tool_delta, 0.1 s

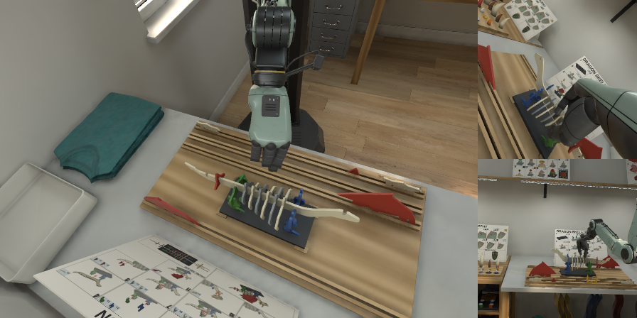R 8 477 303, -15 99 -6, -3 -7 -100, 15, tips 20 32 149, 21 81 150, 8 52 89, -14 49 80. Base. Camera 656, -12 84 53, 99 14 0

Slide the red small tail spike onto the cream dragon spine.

R553492502497503469500t500500500i500500500m500500500r500500500 B500500500
